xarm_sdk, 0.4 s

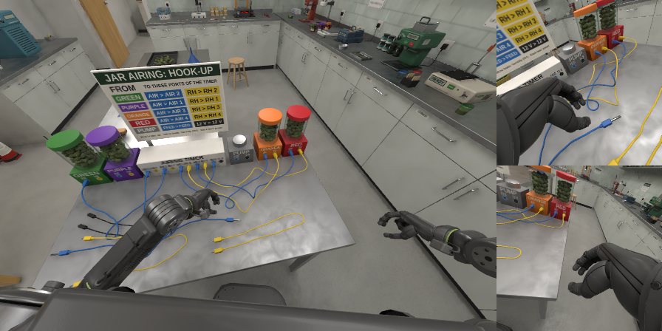R 331 -401 143, 3 37 -93, 100 -10 0, 21, tips 12 22 104, 20 56 105, 5 56 105, -9 34 55, -18 32 50. L 377 135 125, 1 -37 -93, -100 -4 0, 21, tips 12 -22 105, 20 -56 105, 6 -56 105, -8 -33 56, -18 -33 50. Base. Head 4 50. Camera 128 3 653, 64 4 -77, 7 -100 0
right.set_servo_cartesian([331.4, -400.5, 143.4, -179.7, -21.9, 84.4])
right.set_gripper_position(220)
right.move_thumb(12.0, 22.5, 104.2)
right.move_index(20.0, 55.7, 105.1)
right.move_middle(5.3, 56.1, 105.4)
right.move_ring(-8.6, 33.7, 55.5)
right.move_little(-18.2, 32.4, 49.8)
left.set_servo_cartesian([376.5, 134.9, 125.0, 179.9, -21.5, -87.7])
left.set_gripper_position(223)
left.move_thumb(12.3, -22.3, 104.5)
left.move_index(19.5, -55.6, 105.0)
left.move_middle(5.5, -56.5, 105.4)
left.move_ring(-8.1, -33.4, 55.6)
left.move_little(-17.9, -32.9, 49.9)
base.move(0.0, 0.0, 0.0)
head.move(3.9, 50.0)

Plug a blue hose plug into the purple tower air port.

right.set_servo_cartesian([331.3, -400.3, 143.5, -179.7, -21.8, 84.4])
right.move_thumb(11.7, 22.2, 104.3)
right.move_index(20.0, 55.5, 105.3)
right.move_ring(-8.7, 33.8, 54.9)
right.move_little(-18.0, 32.4, 49.8)
left.set_servo_cartesian([379.1, 120.9, 74.3, 179.9, -21.9, -86.5])
left.move_thumb(12.0, -22.3, 104.7)
left.move_index(19.6, -56.4, 105.1)
left.move_middle(5.5, -57.2, 105.4)
left.move_ring(-8.2, -33.3, 55.6)
left.move_little(-17.4, -33.0, 49.2)
base.move(0.0, -0.2, 0.0)
